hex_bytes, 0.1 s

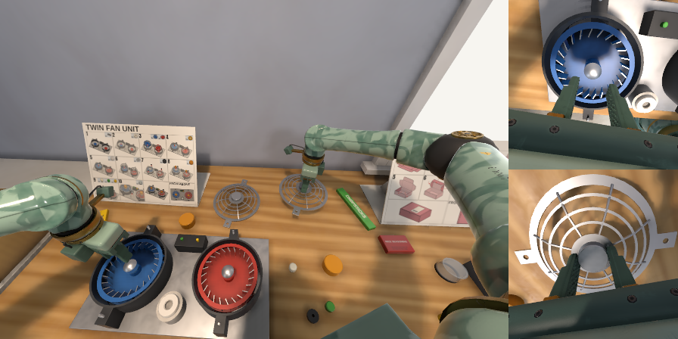R 191 506 467, 0 100 0, 31 0 95, 39. L -327 442 182, 0 100 1, 98 0 -18, 39. Base. Camera 1384, 0 67 74, 100 0 0

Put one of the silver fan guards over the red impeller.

8687157617FA8057C0BC9800800800800800800A5E800800800
